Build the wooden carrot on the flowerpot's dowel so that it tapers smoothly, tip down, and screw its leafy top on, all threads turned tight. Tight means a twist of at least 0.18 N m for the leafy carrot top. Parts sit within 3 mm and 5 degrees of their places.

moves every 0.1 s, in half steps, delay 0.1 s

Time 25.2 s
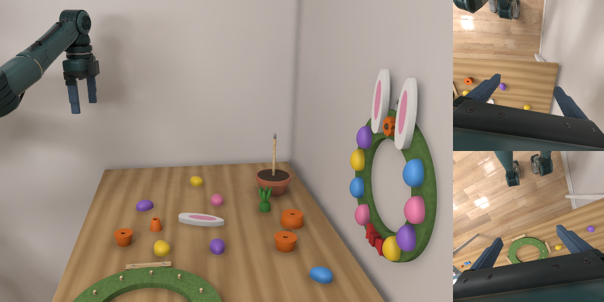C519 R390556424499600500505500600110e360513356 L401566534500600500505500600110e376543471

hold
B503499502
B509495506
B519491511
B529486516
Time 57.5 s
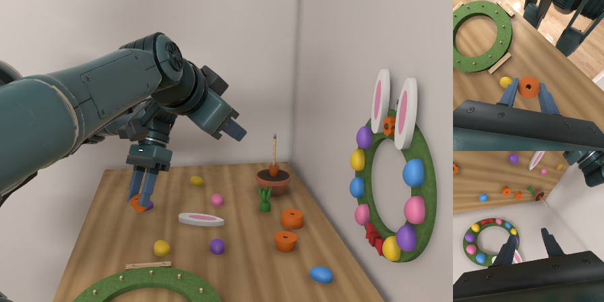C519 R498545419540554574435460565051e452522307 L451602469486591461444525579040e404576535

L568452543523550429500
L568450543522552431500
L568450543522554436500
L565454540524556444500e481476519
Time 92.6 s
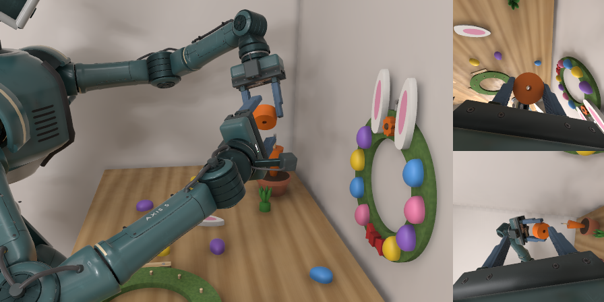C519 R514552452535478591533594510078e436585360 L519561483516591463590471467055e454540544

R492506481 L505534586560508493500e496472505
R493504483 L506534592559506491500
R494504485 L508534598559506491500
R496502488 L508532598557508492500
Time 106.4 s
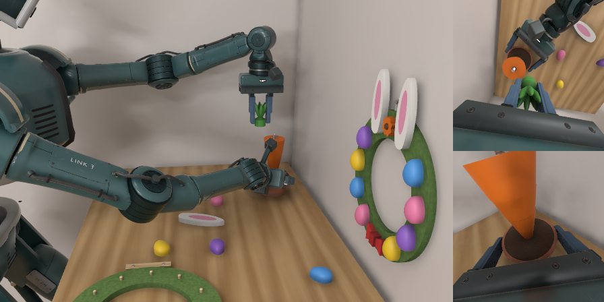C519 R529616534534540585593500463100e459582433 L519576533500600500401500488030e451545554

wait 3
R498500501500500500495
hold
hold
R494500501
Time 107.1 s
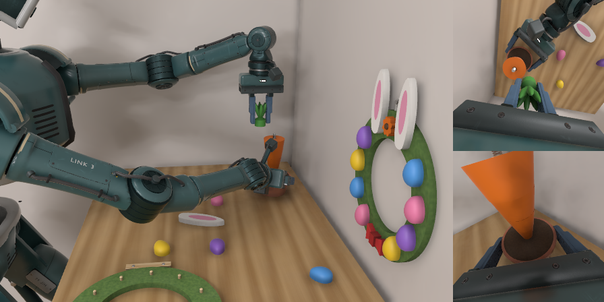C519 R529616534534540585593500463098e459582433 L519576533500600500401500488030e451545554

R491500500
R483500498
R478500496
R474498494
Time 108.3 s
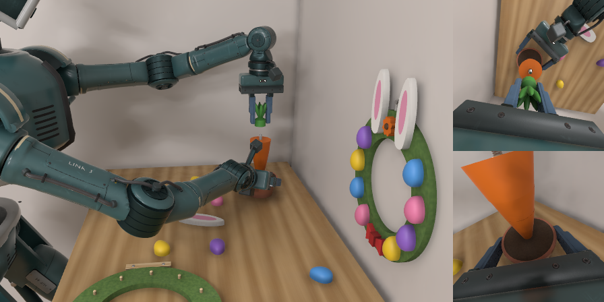C519 R519616532534540585593500463098e462582421 L519576533500600500401500488030e451545554

hold
hold
L499504494
L500508487
L501514481
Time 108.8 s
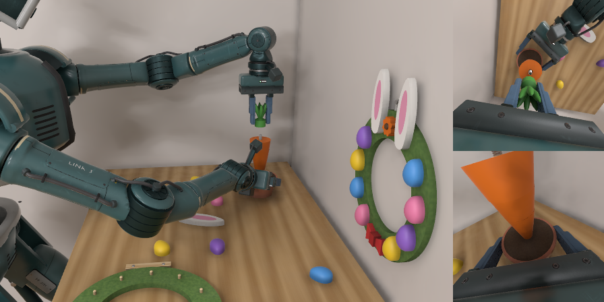C519 R519616532534540585593501463098e462583421 L519577532500600500401500488030e451546554

L501518481
L500520487
L498520496
L498518501
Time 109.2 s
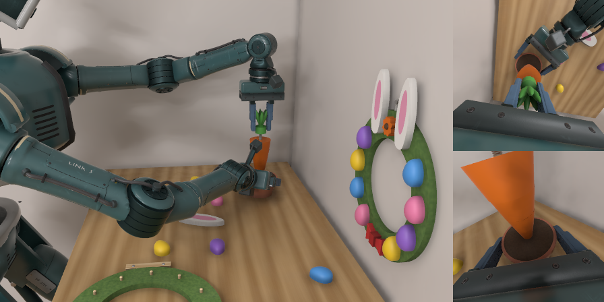C519 R519616532534540585593501463098e462583421 L519580529500600500401500488030e452547553

L500516500
L500512500
L500506500
L500502500
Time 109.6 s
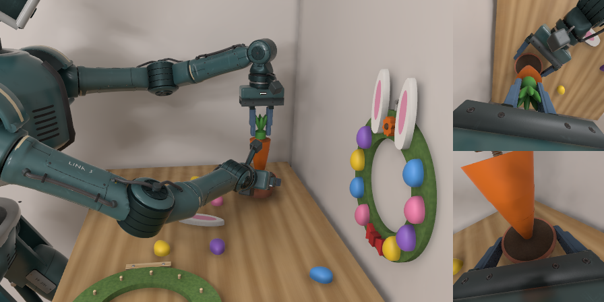C519 R519616532534541585593501463098e462582421 L519583529500600500401500488030e451549553

hold
hold
L500502500500532500500
L500502500500570500500e497490506
L498502501500598500500
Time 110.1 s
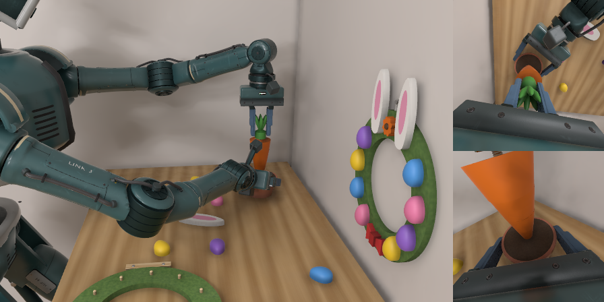C519 R519616532534541585593501463098e462583421 L519583529500600500400500504030e452549553

L497502499500610500500
L497502499500614500500
L498504501500620500500
L498504501500620500500
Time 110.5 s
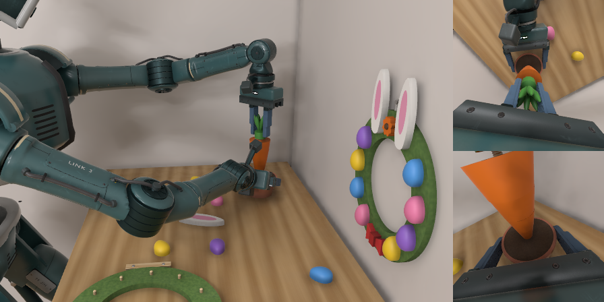C519 R519616532534540585593500463098e462582421 L519583529500600500434500575030e451548554

L498504501500620500500
L498504501500620500500e500492504
L498504501500618500500
L498504501500618500500
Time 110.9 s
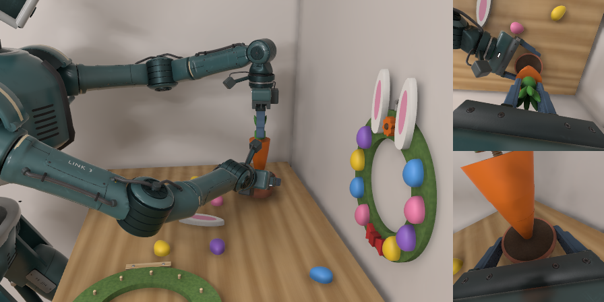C519 R519616532534541585593500463098e462582421 L519583529500600500515500599030e451547555

L498504501500618500500
L499504503500618500500
L499504503500618500500e500494504
L499504503500620500500
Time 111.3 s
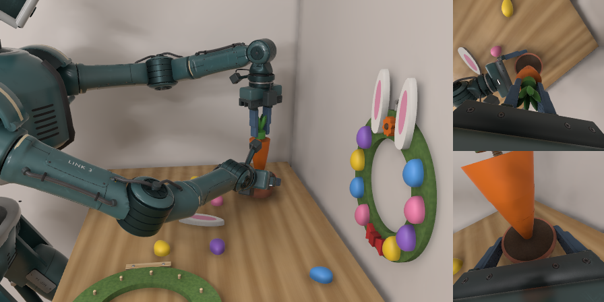C519 R519616532534541585593500463098e462582421 L519584529500600500585500552030e451546555

L501504502500620500500
L501504502500616500500
L499504503502618499500
L499504503502618499500e499492503
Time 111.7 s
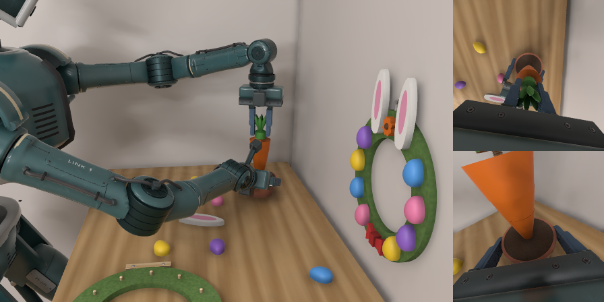C519 R519616532534541585593500463098e462582421 L519584529500600500595500468030e451545555

L501504502500618500500
L501504502500618500500
L501504502500614500500
L501504502500606500500
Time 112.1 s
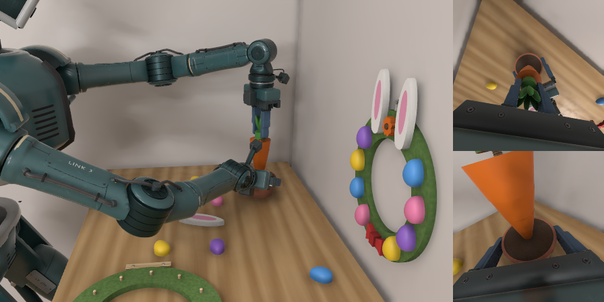C519 R519616532534541585593501463098e462582421 L519584529500600500527500404030e451544555

L501504502500586500500
L500504500500550500500
hold
hold
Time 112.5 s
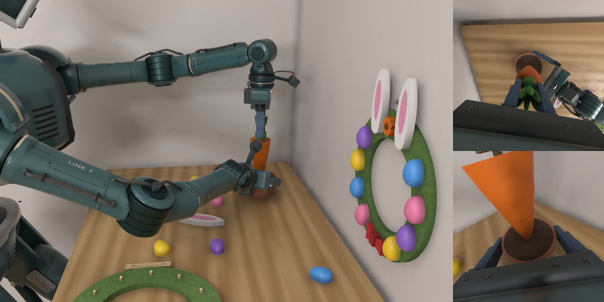C519 R519616532534540585593501463098e462582421 L519584529500600500486500401030e451544555

hold
L501502502500500500513
hold
hold
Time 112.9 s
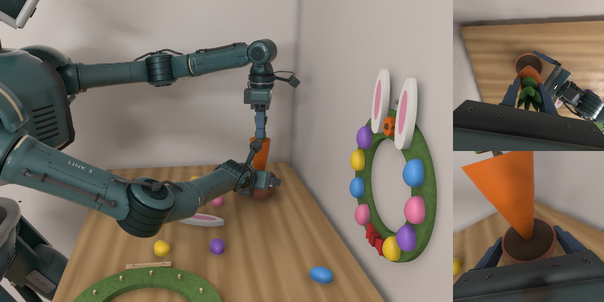C519 R519616532534540585593501463098e462582421 L520584530500600500486500401043e451544555

hold
L497500499500482500500e499494503
L497500499500450500500
L500498500500420500500
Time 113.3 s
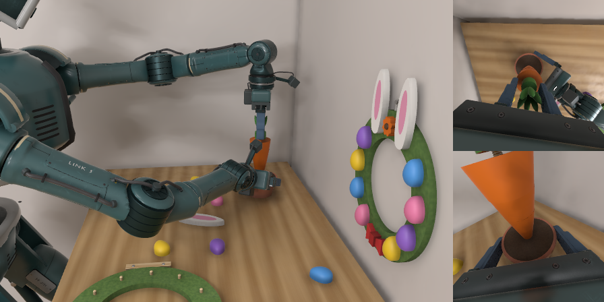C519 R519616532534541585593501463098e462582421 L519584529500600500495500400043e451544556

L500498500500400500500
L500500500500390500500
L500500500500386500500
L500500500500386500500e500496500
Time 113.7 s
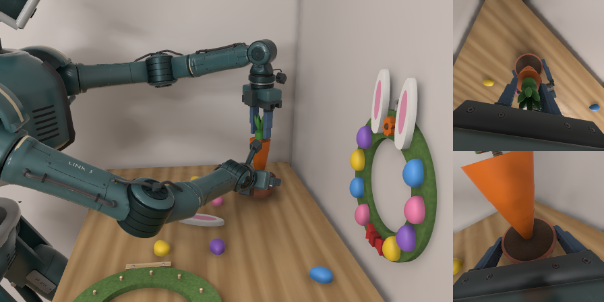C519 R519616532534541585593501463098e462583421 L519584530500600500564500423043e451544555

L499500498500386500500
L498500501500384500500
L497500499500384500500
L500500500500386500500
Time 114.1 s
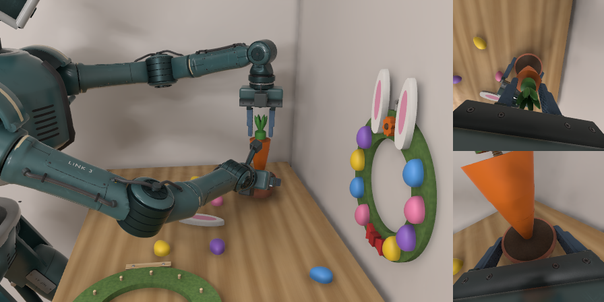C519 R519616532534541585593501463098e462582421 L519584530500600501600500508043e451545555

L499498498500386500500
L500500500500386500500e499498498
L499500498498384501500
L500500500498384501500
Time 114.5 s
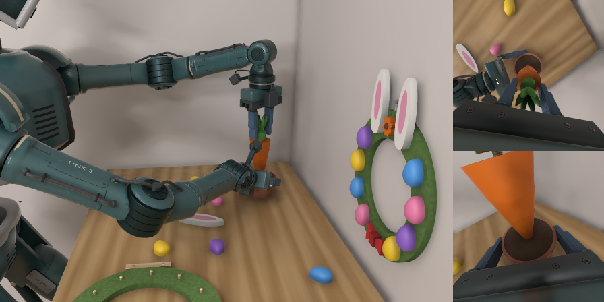C519 R519616532534541585593501463098e462582421 L519584529500600500560500580043e451546555

L498500501500386500500
L498500501500386500500
L500500500500386500500
L499500498500386500500
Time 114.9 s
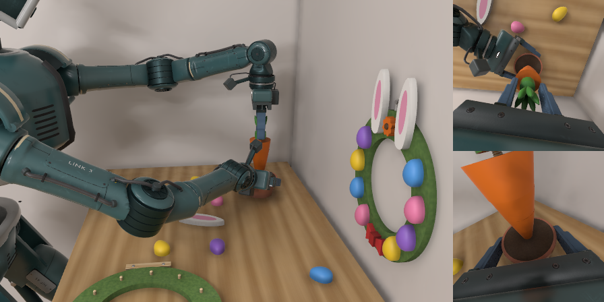C519 R519616532534541585593501463098e462582421 L519584530500600500480500598043e451548555

L499498498500386500500e498502501
L498500501500386500500
L500500500500386500500
L499500498500386500500
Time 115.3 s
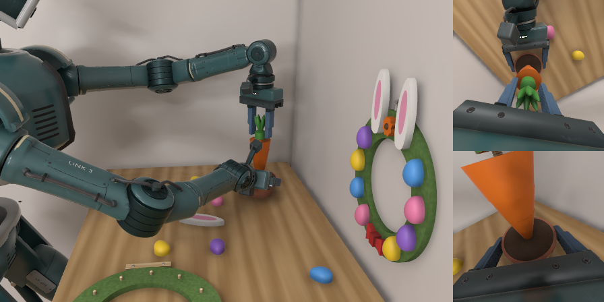C519 R519616532534541585593501463098e462582421 L519584530500600500414500550043e451549554

L500498500500386500500e503502496
L500500500500394500500
L500500500500408500500
L500500500500434500495
